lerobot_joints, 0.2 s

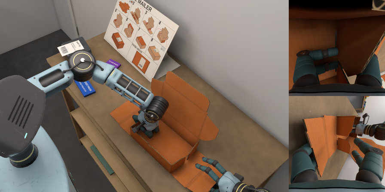R joints 59 52 -67 61 -43 85 81, 517 -242 55, -8 88 -47, -4 46 88, 83, tips 19 -50 131, 19 49 131, -19 49 131, -19 -50 132. L joints 95 8 -117 75 -85 85 161, 487 83 -8, -3 34 -94, -9 94 34, 0, tips 19 8 108, 19 -4 104, -19 -3 104, -19 8 107. Torso joints 676. Base. Camera 83 -454 1018, 39 50 -77, 79 -61 0
{"right_j1.pos": 59.4, "right_j2.pos": 52.4, "right_j3.pos": -66.6, "right_j4.pos": 60.6, "right_j5.pos": -42.6, "right_j6.pos": 85.1, "right_j7.pos": 81.3, "right_grip.pos": 74, "right_thumb_x.pos": 18.6, "right_thumb_y.pos": -49.9, "right_thumb_z.pos": 131.5, "right_index_x.pos": 18.6, "right_index_y.pos": 48.8, "right_index_z.pos": 130.9, "right_middle_x.pos": -18.6, "right_middle_y.pos": 48.8, "right_middle_z.pos": 131.0, "right_ring_x.pos": -18.6, "right_ring_y.pos": -49.8, "right_ring_z.pos": 131.6, "left_j1.pos": 94.9, "left_j2.pos": 7.8, "left_j3.pos": -116.7, "left_j4.pos": 75.1, "left_j5.pos": -84.8, "left_j6.pos": 85.0, "left_j7.pos": 160.8, "left_grip.pos": 0, "left_thumb_x.pos": 18.6, "left_thumb_y.pos": 7.8, "left_thumb_z.pos": 107.6, "left_index_x.pos": 18.6, "left_index_y.pos": -4.0, "left_index_z.pos": 103.8, "left_middle_x.pos": -18.6, "left_middle_y.pos": -3.5, "left_middle_z.pos": 104.0, "left_ring_x.pos": -18.6, "left_ring_y.pos": 8.4, "left_ring_z.pos": 107.4, "t1.pos": 676.1, "forward.pos": 0.0, "left.pos": 0.0, "turn_left.pos": 0.0}

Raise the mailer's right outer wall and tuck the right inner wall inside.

{"right_j1.pos": 56.4, "right_j2.pos": 50.6, "right_j3.pos": -64.3, "right_j4.pos": 60.7, "right_j5.pos": -36.8, "right_j6.pos": 84.5, "right_j7.pos": 80.3, "right_grip.pos": 84, "right_thumb_x.pos": 18.6, "right_thumb_y.pos": -57.4, "right_thumb_z.pos": 130.5, "right_index_x.pos": 18.6, "right_index_y.pos": 53.2, "right_index_z.pos": 130.9, "right_middle_x.pos": -18.6, "right_middle_y.pos": 53.3, "right_middle_z.pos": 131.1, "right_ring_x.pos": -18.6, "right_ring_y.pos": -56.7, "right_ring_z.pos": 131.5, "left_j1.pos": 93.7, "left_j2.pos": 6.9, "left_j3.pos": -117.5, "left_j4.pos": 73.7, "left_j5.pos": -85.3, "left_j6.pos": 84.7, "left_j7.pos": 160.7, "left_grip.pos": 0, "left_thumb_x.pos": 18.5, "left_thumb_y.pos": -3.2, "left_thumb_z.pos": 99.8, "left_index_x.pos": 18.6, "left_index_y.pos": 7.3, "left_index_z.pos": 96.4, "left_middle_x.pos": -18.6, "left_middle_y.pos": 7.1, "left_middle_z.pos": 96.6, "left_ring_x.pos": -18.6, "left_ring_y.pos": -7.4, "left_ring_z.pos": 94.9, "t1.pos": 675.0, "forward.pos": 0.0, "left.pos": 0.1, "turn_left.pos": 0.0}
